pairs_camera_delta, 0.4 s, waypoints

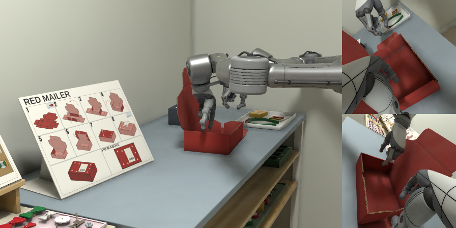R 245 -23 1936, -15 98 14, -86 -6 -51, 24, tips 15 22 122, 17 78 123, 7 47 80, -11 44 71. L 130 44 1737, -5 100 4, -30 2 -95, 45, tips 12 -8 132, 16 -91 132, 7 -47 79, -11 -43 71. Camera 1259, 0 -98 -21

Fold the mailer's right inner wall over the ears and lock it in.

R: position x=-6 y=-6 z=+102 rotation rx=+0.0 ry=-17.0 rz=-5.0 grip=-2 thumb thumb_x=+0 thumb_y=+2 thumb_z=+0 index index_x=+0 index_y=+0 index_z=+0 middle middle_x=+0 middle_y=+0 middle_z=+0 ring ring_x=+0 ring_y=+0 ring_z=+1 | L: position x=+6 y=-20 z=+29 rotation rx=+5.8 ry=-15.8 rz=-3.8 grip=+14 thumb thumb_x=-1 thumb_y=+8 thumb_z=+2 index index_x=+0 index_y=-11 index_z=+3 middle middle_x=+0 middle_y=+0 middle_z=+0 ring ring_x=+0 ring_y=+0 ring_z=+1
